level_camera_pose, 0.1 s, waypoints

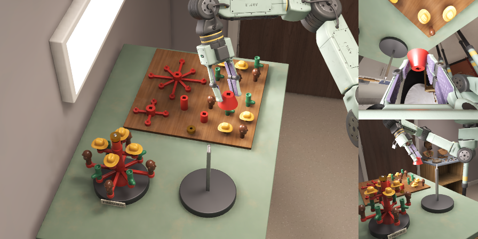R 114 1114 1206, 26 84 -48, 88 0 48, 41. Base. Camera 1320, -1 71 70, 100 2 0
R529778551526584452588500548041 B500500500

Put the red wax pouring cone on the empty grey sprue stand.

R524774536525584451589500545032
